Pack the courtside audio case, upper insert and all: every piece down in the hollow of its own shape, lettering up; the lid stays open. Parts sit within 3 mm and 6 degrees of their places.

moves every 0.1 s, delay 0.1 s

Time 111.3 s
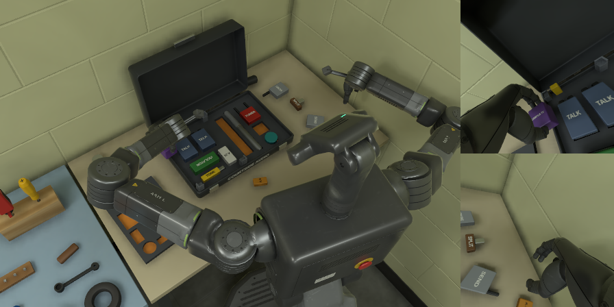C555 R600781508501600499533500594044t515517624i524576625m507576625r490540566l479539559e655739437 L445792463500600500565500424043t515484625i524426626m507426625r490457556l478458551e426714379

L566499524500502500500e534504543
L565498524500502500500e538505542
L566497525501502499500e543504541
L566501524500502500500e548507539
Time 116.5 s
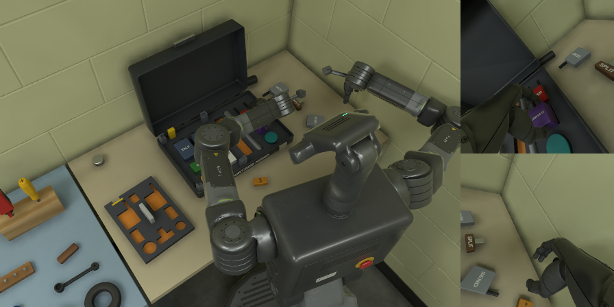C555 R600782508501600499533500594044t515517624i524576625m507576625r490540566l479539559e655739437 L524801494500600500557500418043t516484625i524426626m507426626r490457556l478458551e483735418

hold
L499499499
hold
hold
L499499499
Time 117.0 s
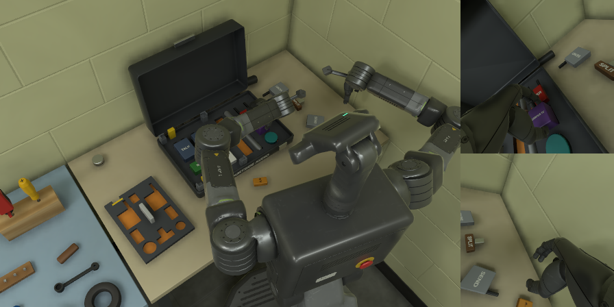C555 R600782508501600499533500594044t515517624i524576625m507576625r490540566l479539559e655739437 L524802494500600500557500418043t516484625i524426626m507426626r490457556l478458551e483735418

L499501499
L500504499
L500505499
L499505498
L499505498
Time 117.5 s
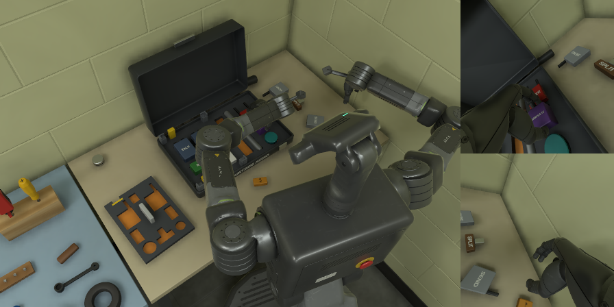C555 R600782508501600499533500594044t515517624i524576625m507576625r490540566l479539559e655739437 L524804494500600499557499418043t515484625i524426626m507426626r490457556l478458551e484737418

L499505498
hold
hold
L500505499t501480496i499509498m499510497
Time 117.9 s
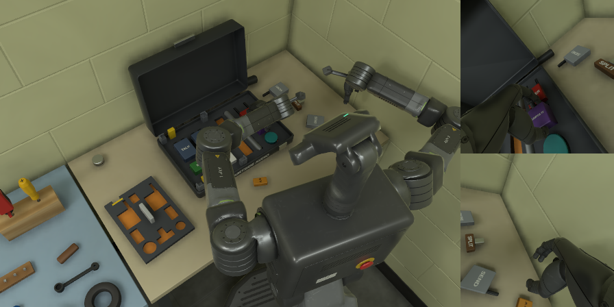C555 R600781508501600499533500594044t515517624i524576625m507576625r490540566l479539559e655739437 L524804494500600500557500418043t515484625i524426626m507426625r490457556l478458551e484737418

Lt500491499i500504499m500505499e502508498
L499505498t501500500i500499500m500499500
Lt501500500i500498500e500510497
L500502498t500501500i500498500m500498500
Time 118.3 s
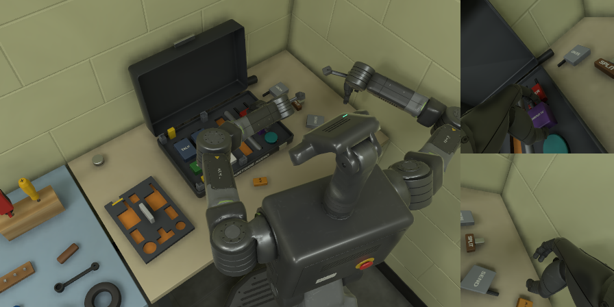C555 R600782508501600499533500594044t515517624i524576625m507576625r490540566l479539559e655739437 L524805494500600500557500418046t516486625i524425626m507425625r490457556l478458551e484739417

L500498498t500502500i500498500m500498500e500507497
L500491498t500503500i500496500m500496500e499505498
L499486498t500504500i500494500m500494500r500502504l501502504e498501499
L499485499t500501500r500501503l500501503
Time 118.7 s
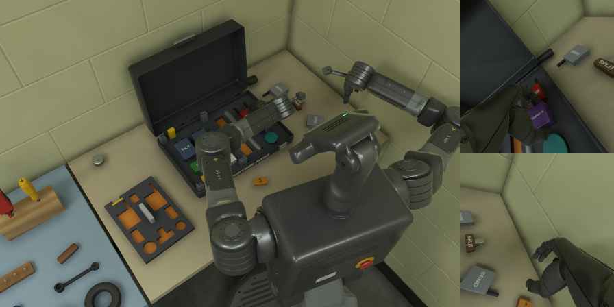C555 R600782508501600499533500594044t515517624i524576625m507576625r490540566l479539559e655739437 L524803494500600499557499418053t515489625i524420626m507421625r490457557l478459552e483741416

L498488499i499498500m500498500r500502506l501502506
L499494499r500501504l500501503
Lt500499500r500500504l500500503
Lr500500502l500500502
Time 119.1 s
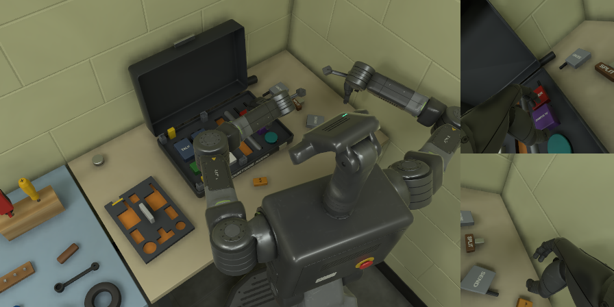C555 R600781508501600499533500594044t515517624i524576625m507576625r490540566l479539559e655739437 L524800494500600499557499418055t515488625i523418626m507419625r490459563l478461557e483740417

Lr500500502
Lr500500502l501500502
R499494499 L500495498r500500502
R499487499 L500488498r500501501l501500501
R499477498501500501500 L499478499501500500500r500501501
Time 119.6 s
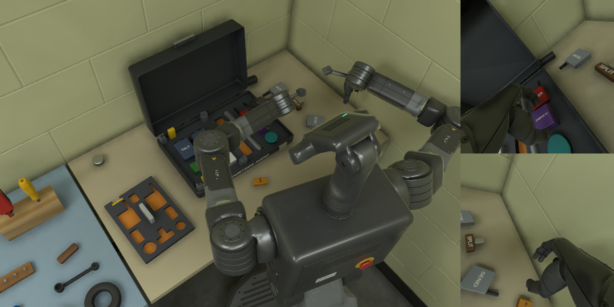C555 R600780508501600499533500594044t515517624i524576625m507576625r490540566l479539559e655738438 L524799494500600499557500418055t515488625i523418626m507419625r490459566l479461559e482739417

R500469498 L499467499
R500468498 L499459498
R499473499 L500453498e497476504
R499483499 L499454498e498474504
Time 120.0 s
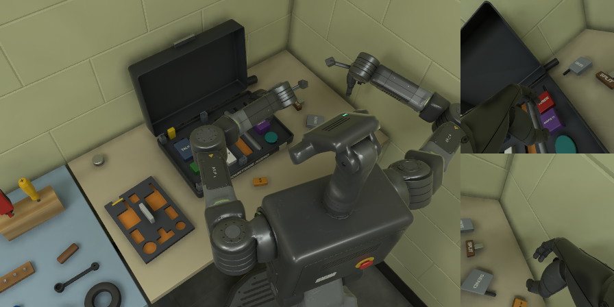C555 R600769508500600500533500594044t515517624i524576625m507576625r490540566l479539559e655735439 L524785494500600500557500418055t515488625i523418626m507419625r490460566l479461560e480732418

R499492499 L499456499
L499464499e500478502
L500473499e500478501
L500484498e501483501
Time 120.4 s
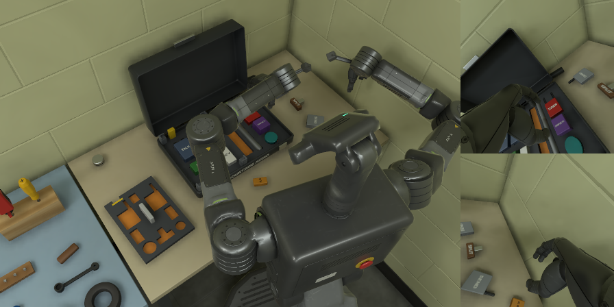C555 R600766508500600500533500594044t515517624i524576625m507576625r490540566l479539559e655735439 L524770494500600500557500418055t515488625i523418626m507419625r490460566l479461560e479725419

Le502491501
hold
hold
hold
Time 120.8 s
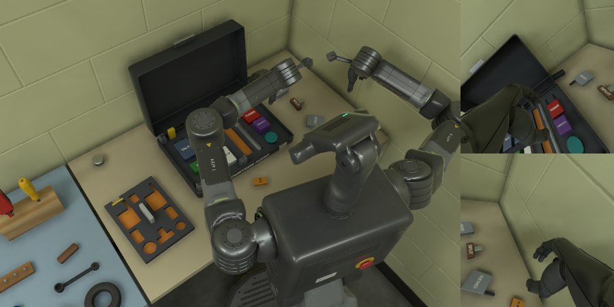C555 R600767508500600500533500594044t515517624i524576625m507576625r490540566l479539559e655735439 L524766494500600500557500418055t515488625i523418626m507419625r490460566l479461560e479720419

B500500503
B500500511
B500500524
R499498499 B500500537
L498499499 B501500549
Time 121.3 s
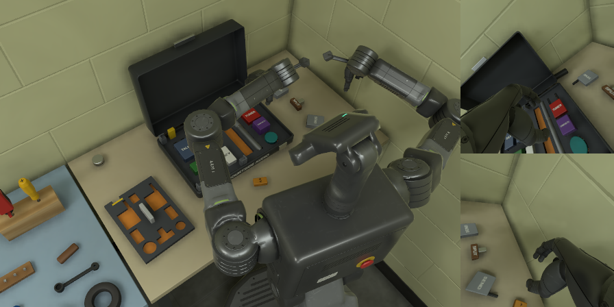C555 R593767510500600500529500596044t515517624i524576625m507576625r490540566l479539559e649735445 L518766493500600500560500420055t515488625i523418626m507419625r490460566l479461560e475720414

B501500559
B501500568
B500500573
B500499577
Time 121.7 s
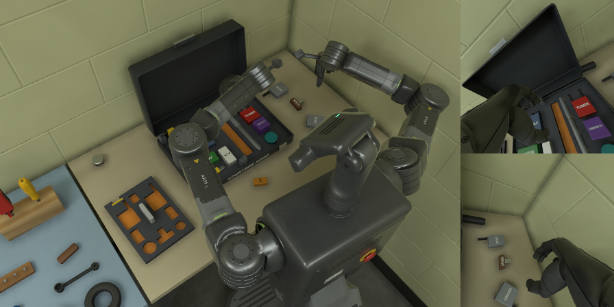C555 R569767515500600500514500599044t515517624i524576625m507576625r490540566l479539559e636735458 L497766487500600500572500430055t515488625i523418626m507419625r490460566l479461560e468720404

B501499579
B501500579
B501500576
B501500572
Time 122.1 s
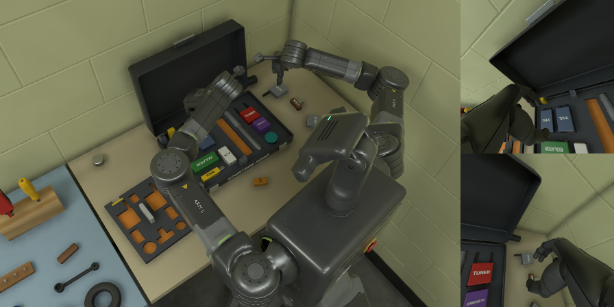C555 R528766515500600500488500599044t515517624i524576625m507576625r490540566l479539559e604735478 L466766469500600500587500451055t515488625i523418626m507419625r490460566l479461560e458720379

B501500565
B500500555
B500500545
B500500533
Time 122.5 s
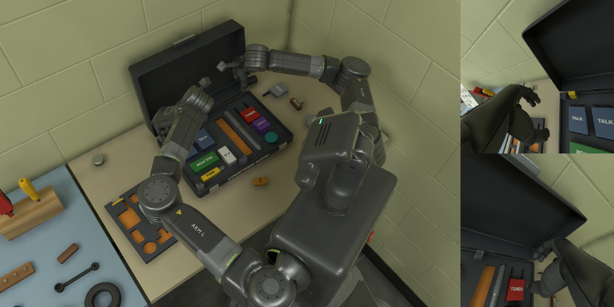C555 R499766508500600500471500596044t515517624i524576625m507576625r490540566l479539559e583734486 L447766452500600500595500467055t515488625i523418626m507419625r490460566l479461560e455720363

B500500521
hold
hold
hold
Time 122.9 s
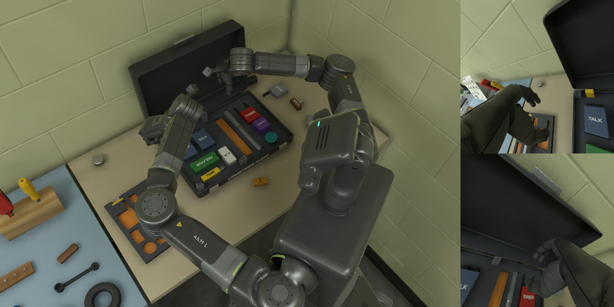C555 R491766505500600500466500594044t515517624i524576625m507576625r490540566l479539559e578734487 L442766446500600500596500472055t515488625i523418626m507419625r490460566l479461560e455720360

hold
hold
hold
R500502499e499509499 L501502499e502513502
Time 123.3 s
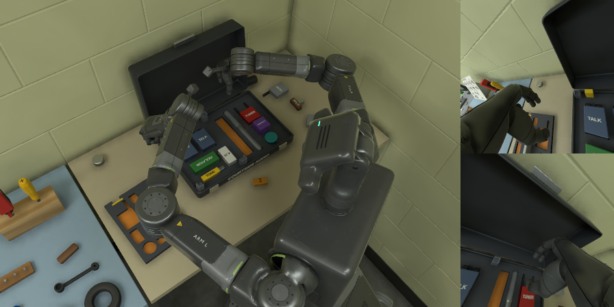C555 R492766506500600500466500594044t515517624i524576625m507576625r490540566l479539559e578735487 L442766447500600500596500472055t515488625i523418626m507419625r490460566l479461560e455720360

R500509499e496525497 L501509499e504536504
R501518499e494539496 L501519499e506555505
R501524498e494546495 L500525499e509562506
R500525498e493546495 L500525499e511561507
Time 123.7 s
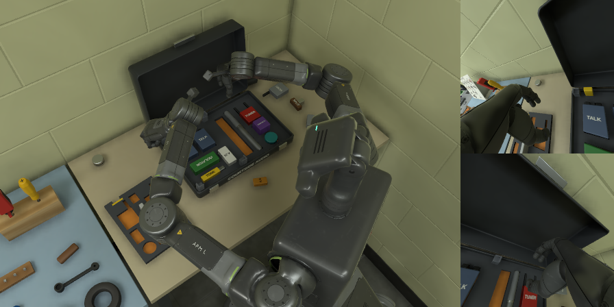C555 R492772506500600500466500594044t515517624i524576625m507576625r490540566l479539559e577743486 L442772447500600500596500472055t515488625i523418626m507419625r490460566l479461560e456732361

R500519499e491543495 L501520498e512554508
R501511499e490537495 L501511498e513544509
R501503498e492525495 L501503498e514529508
Le509511505
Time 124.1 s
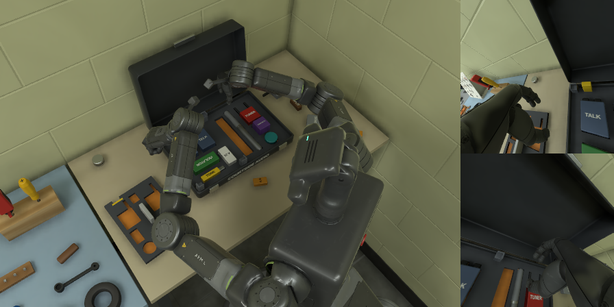C555 R492780506500600500466500594044t515517624i524576625m507576625r490540566l479539559e574761484 L442780447500600500596500472055t515488625i523418626m507419625r490460566l479461560e461755364

hold
hold
hold
hold
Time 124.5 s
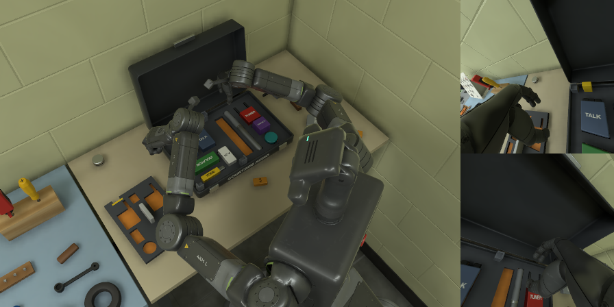C555 R492779506500600500466500594044t515517624i524576625m507576625r490540566l479539559e573763483 L442779447500600500596500472055t515488625i523418626m507419625r490460566l479461560e463758365

B504506492
B512517477
B520527464
B521529463
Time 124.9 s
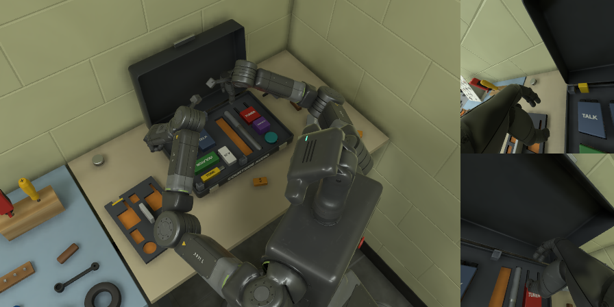C555 R495780506499600500470500595044t515517624i524576625m507576625r490540566l479539559e573763481 L443779450499600500595501468055t515488625i523418626m507419625r490460566l479461560e460758365

B515521474
hold
hold
hold
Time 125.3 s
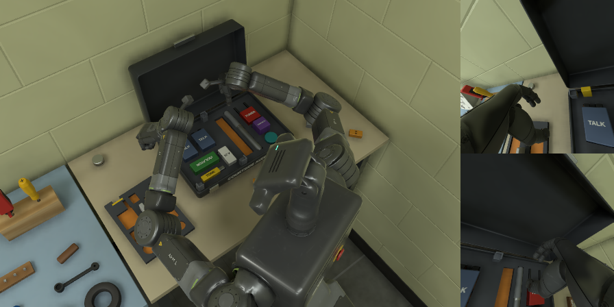C555 R494779505500600500476500597044t515517624i524576625m507576625r490540566l479539559e573763474 L438780451500600500593500463055t515488625i523418626m507419625r490460566l479461560e451758368

hold
hold
hold
hold
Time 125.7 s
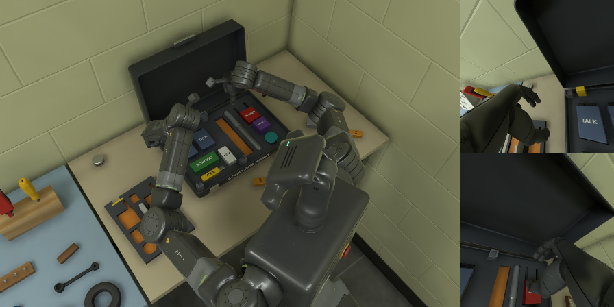C555 R495780506500600500476500597044t515517624i524576625m507576625r490540566l479539559e573763475 L439779452500600500593500463055t515488625i523418626m507419625r490460566l479461560e451758368

R501498499
hold
hold
hold
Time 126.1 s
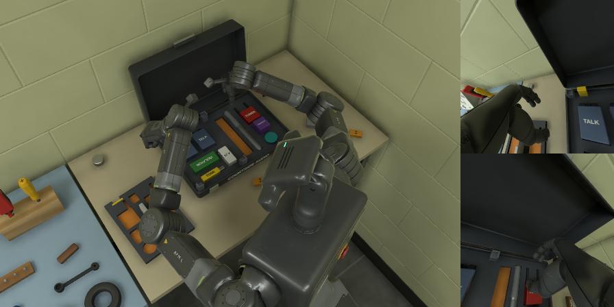C555 R495779506500600500476500597044t515517624i524576625m507576625r490540566l479539559e573763475 L440779452500600500593500462055t515488625i523418626m507419625r490460566l479461560e451758368

Re495509497
Re489518492
Re486524489
Re484524488
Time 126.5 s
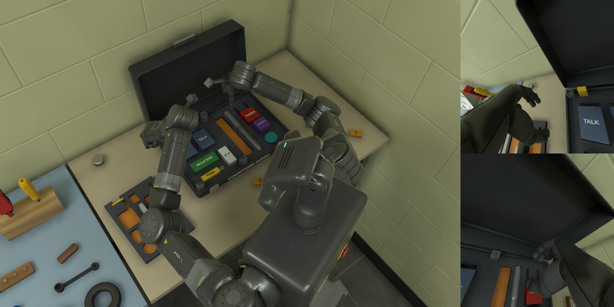C555 R495779506499600500476500597044t515517624i524576625m507576625r490540566l479539559e569769472 L439779452500600500593500462055t515488625i523418626m507419625r490460566l479461560e451758368

Re484522488
hold
hold
hold
